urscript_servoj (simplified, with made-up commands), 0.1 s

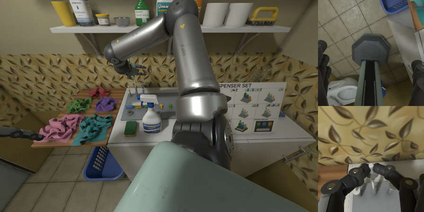R joints -34 136 19 103 -69 -29 -78, 602 -601 1085, 44 -74 -50, -86 -51 0, 1, tips 0 -10 144, 23 87 141, 0 10 146, -23 87 141. L joints 143 10 -117 96 -69 50 -98, 485 29 1132, 0 0 -100, 0 -100 0, 126, tips 0 76 145, 23 -74 147, 0 -74 147, -23 -74 147. Torso joints 674. Base. Head -61 42. Camera 96 -75 1406, 36 -64 -68, -87 -49 0
right: servoj([-0.5933, 2.3663, 0.3263, 1.7898, -1.2104, -0.5033, -1.3678])
right: rq_move(252)
right: set_thumb([0.000, -0.010, 0.144])
right: set_index([0.023, 0.087, 0.141])
right: set_middle([0.000, 0.010, 0.146])
right: set_ring([-0.023, 0.087, 0.141])
left: servoj([2.4932, 0.1774, -2.0426, 1.6741, -1.2070, 0.8698, -1.7036])
left: rq_move(0)
left: set_thumb([0.000, 0.076, 0.145])
left: set_index([0.023, -0.074, 0.147])
left: set_middle([0.000, -0.074, 0.147])
left: set_ring([-0.023, -0.074, 0.147])
set_torso([0.674])
set_base([0.000, 0.000, 0.0000])
set_head([-1.0562, 0.7408])

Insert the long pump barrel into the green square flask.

right: servoj([-0.5417, 2.3996, 0.3691, 1.8210, -1.2761, -0.4075, -1.3402])
right: rq_move(255)
right: set_thumb([0.000, 0.006, 0.137])
right: set_index([0.023, 0.082, 0.143])
right: set_middle([0.000, -0.014, 0.133])
right: set_ring([-0.023, 0.082, 0.143])
left: servoj([2.4934, 0.1795, -2.0427, 1.6760, -1.2068, 0.8689, -1.7035])
set_base([0.000, 0.000, -0.0004])
